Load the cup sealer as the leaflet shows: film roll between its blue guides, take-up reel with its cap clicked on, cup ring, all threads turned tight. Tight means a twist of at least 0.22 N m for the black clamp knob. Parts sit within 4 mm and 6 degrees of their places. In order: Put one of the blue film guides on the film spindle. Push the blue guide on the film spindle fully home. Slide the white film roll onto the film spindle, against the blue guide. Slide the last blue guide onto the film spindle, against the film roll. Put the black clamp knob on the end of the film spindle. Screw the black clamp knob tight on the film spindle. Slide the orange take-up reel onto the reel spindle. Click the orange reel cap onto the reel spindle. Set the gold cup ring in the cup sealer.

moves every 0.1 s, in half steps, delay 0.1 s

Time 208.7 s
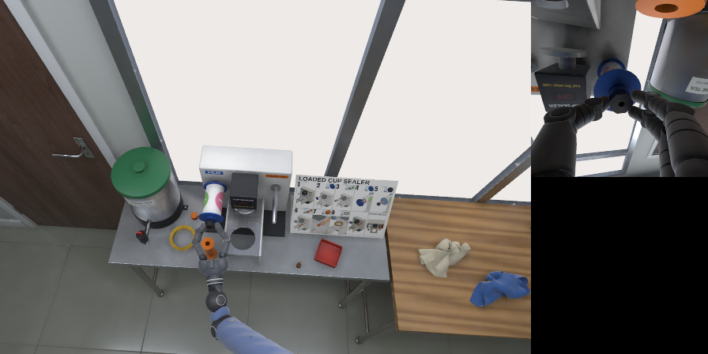C560 R456828383488483598401502488030t500474676i515527678m485526677e527764254

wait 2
Rt500512496i500490497m500490497
Rt500504499i500497499m500497499
Rt500499500i500501500m500501500
R496494497498502500500t500498500i500502500m500502500
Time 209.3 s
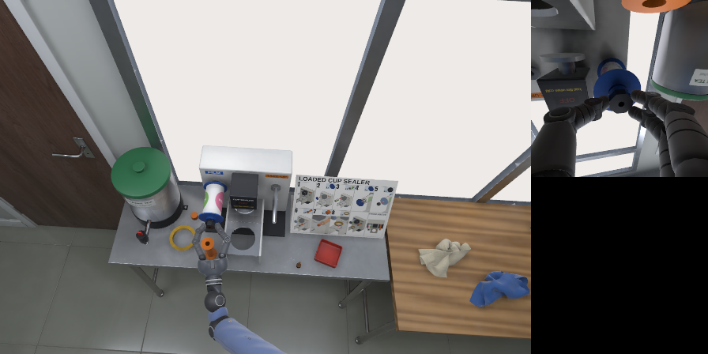C560 R456828383489481598401496488031t500473676i515528678m485526677e526768253

R496492499490510501500t500497500i500503500m500503500
R496492499480518501500t500496500i500504500m500504500
R494494499473522502500t500493500i500505500m500506501
R494494499474522496500t500495500m500504501
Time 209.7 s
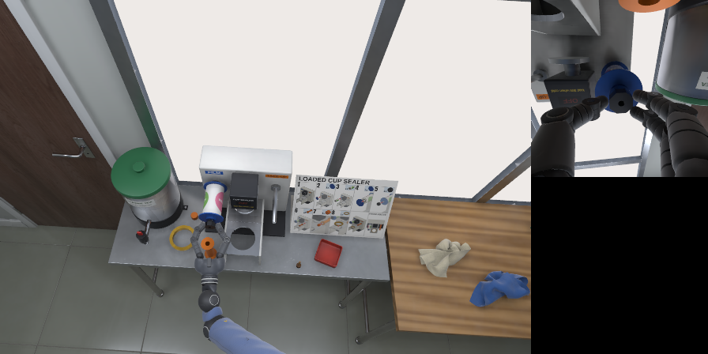C560 R456828383498491600400495497039t500469677i515532678m485530677e526766252

R494494499483514465500i500501500
R496496497492506430500e503488508
R498498498494500414500
R498496498495500410500e500488512
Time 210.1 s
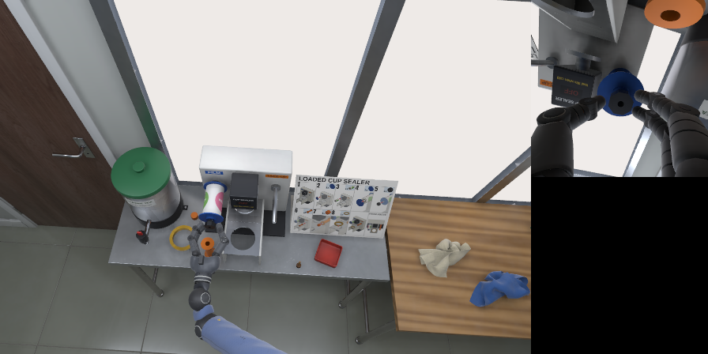C560 R455828383506500600404528505046t500465677i515534678m485533678e527764253

R498496498495500410500
R496494497495500410500
R496494497494500412500e498490514
R494496497497500411500
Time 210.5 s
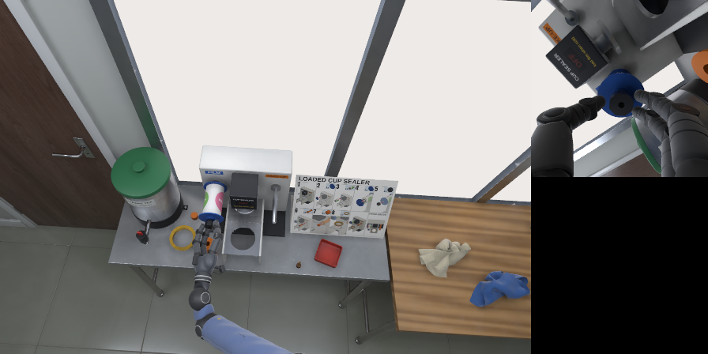C560 R455827383506501600441581503045t500465677i515534678m485533678e527762255

R496496499497500411500e498490514
R496496499495500419500
R496496497497500449500
R496498497499500480500
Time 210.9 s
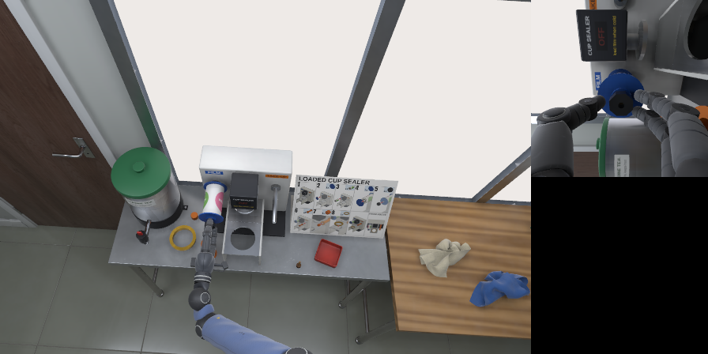C560 R455827384506500600498600500045t500465677i515534678m485533678e526760258

hold
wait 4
R496496499
hold
hold
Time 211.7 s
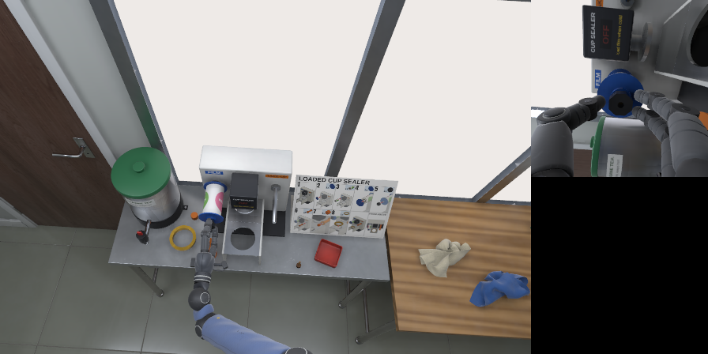C560 R455827384506500600502600500045t500465677i515534678m485533678e526761258

hold
Rt500505500i500495500m500495500
hold
Rt500505500i500495500m500495500
Rt500505500i500495500m500495500
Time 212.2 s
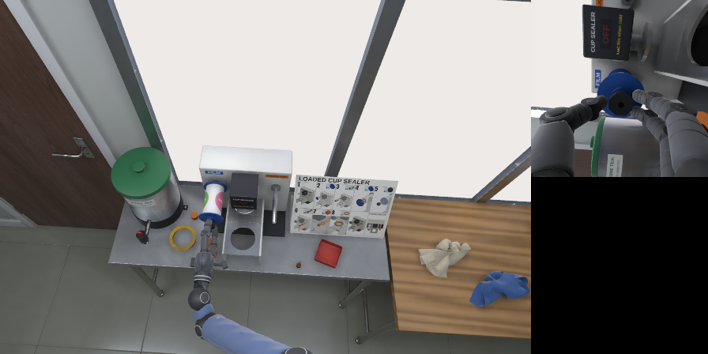C560 R455827384506500600502600500037t500469677i515530678m485529678e526761258

Rt500505500i500495500m500495500
R496496497t500505500i500495500m500499500
Rt500504499i500498499m500497499
Rt500510496i500493497m500491497
Rt500512496i500491497m500489497
Rt500511496
Rt500512496i500490497m500489497
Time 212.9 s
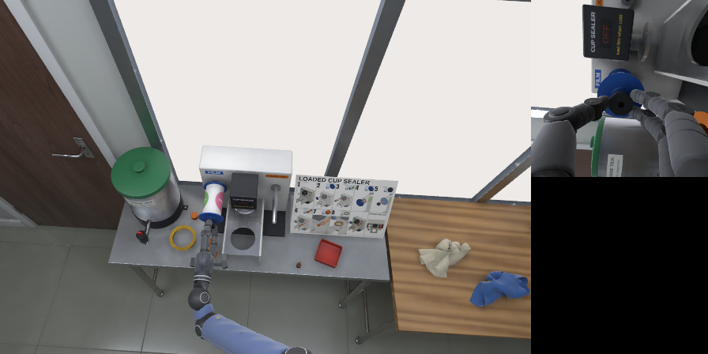C560 R455827384506500600502600500030t500474676i515526678m485526678e526761258

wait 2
Rt500513496
R497498495500500502500
R497498495501500506500
R498498498502500527500t500515495i500488497m500488496e502498498
R498498498503500561500t500516494i500487496m500486496
R499498496504500585500t500517494i500487496e504504488
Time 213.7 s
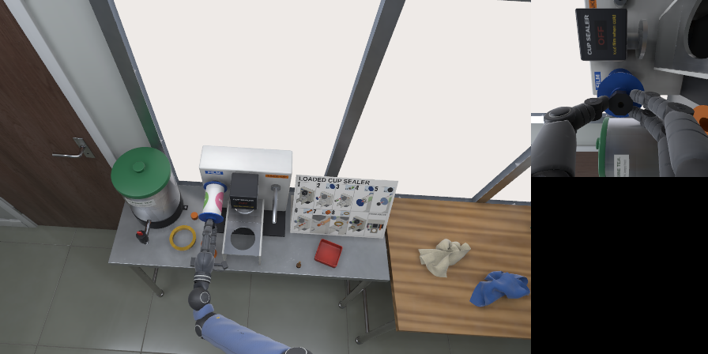C560 R455827384506500600488599500030t500474676i515526678m485526678e526761258

R499498496506500596500
R499498496506500596500e502508486
R499498496506500596500
R498498498504500596500e504506486
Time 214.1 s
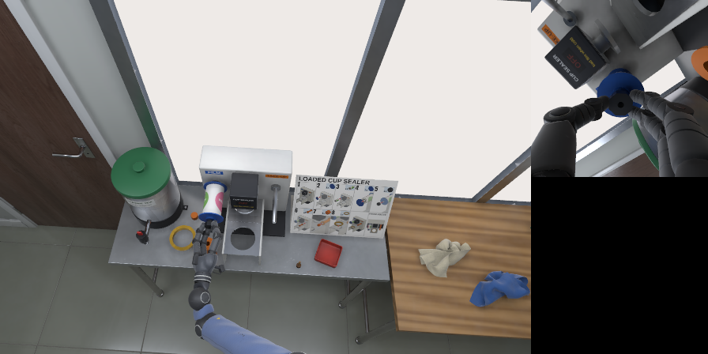C560 R455828384506500600427568504029t500474676i515526678m485526678e526763256

R499498496505500596500
R499498496506500596500e502508488
R498498498506500596500
R498498498506500598500
